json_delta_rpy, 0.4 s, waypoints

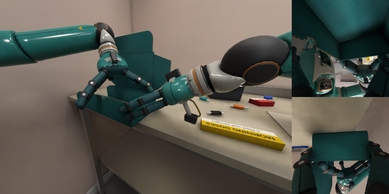R 446 143 47, 20 84 -50, -97 22 -1, 126, tips 0 -77 144, 12 73 147, -12 76 145. L 409 191 66, -33 -50 -80, 79 -62 6, 126, tips 0 98 130, 12 -103 128, -12 -102 129. Base. Head 22 19. Camera 190 34 162, 88 35 -32, 37 -93 0

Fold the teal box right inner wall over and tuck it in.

{"right": {"position": {"x": 0.6, "y": 0.1, "z": -1.9}, "rotation": {"roll": -0.1, "pitch": 0.1, "yaw": 0.0}, "grip": 0.94, "thumb": {"thumb_x": 0.0, "thumb_y": 17.6, "thumb_z": 5.9}, "index": {"index_x": 0.0, "index_y": -15.5, "index_z": 4.1}, "middle": {"middle_x": 0.0, "middle_y": -11.3, "middle_z": 4.2}}, "left": {"position": {"x": -0.2, "y": 1.4, "z": -15.6}, "rotation": {"roll": 0.4, "pitch": 0.7, "yaw": 0.1}, "thumb": {"thumb_x": 0.0, "thumb_y": 0.6, "thumb_z": -1.4}, "index": {"index_x": 0.0, "index_y": 0.6, "index_z": -0.3}, "middle": {"middle_x": 0.0, "middle_y": 0.3, "middle_z": 0.4}}, "base": {"forward": -0.1, "left": 0.1, "turn_left": 0.0}, "head": {"pan": -0.2, "tilt": 0.0}}
